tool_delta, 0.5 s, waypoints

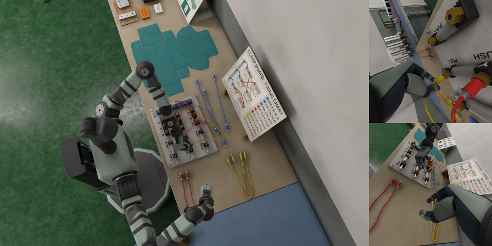R 38 1404 146, 0 100 0, 12 0 99, 13, tips 13 21 105, 13 58 106, 5 37 62, -8 34 55. L -29 1520 406, 76 64 -9, 28 -19 94, 4, tips 12 -28 104, 13 -50 106, 5 -38 53, -8 -37 47. Base. Camera 2408, -4 94 34, 100 4 0

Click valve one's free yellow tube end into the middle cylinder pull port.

R500498500500500500501t500499500i500500500m500500500r500500500 L483505482468526544510t500507500i499493499m500501505r500503508 B500500500
